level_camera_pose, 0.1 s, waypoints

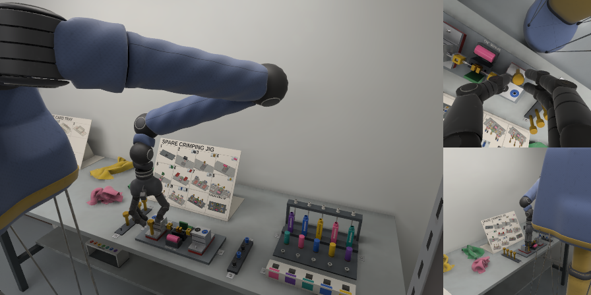R -279 642 884, 0 100 -1, -100 0 -5, 27, tips 0 -25 176, 15 24 178, -15 24 178. Base. Camera 1543, -1 38 92, 100 3 0
R430661471500600499400500495027t500500500i500500500m500500500 B500500500

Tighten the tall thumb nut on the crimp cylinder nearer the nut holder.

R430661472500600499433500426027t500501499m500499500
